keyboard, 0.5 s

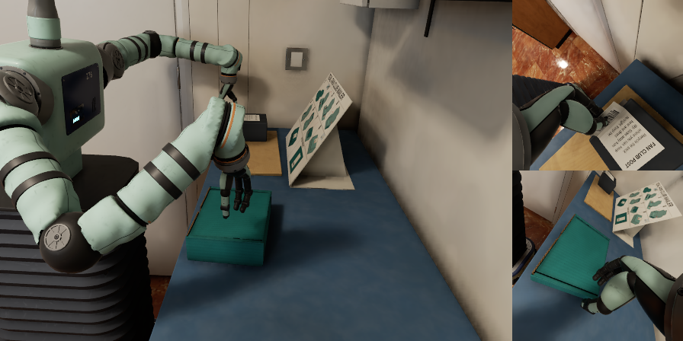R -36 387 652, -9 98 -19, 43 21 88, 37, tips 13 15 104, 18 64 105, 3 64 106. L -69 415 1418, 57 82 1, 82 -57 1, 0, tips 13 -34 104, 18 -40 105, 4 -41 105. Base. Camera 1382, 1 42 91, 100 -2 0

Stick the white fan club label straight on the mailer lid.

R> d2 f2 w2 x1 L> d10 r32 index 0 1 0
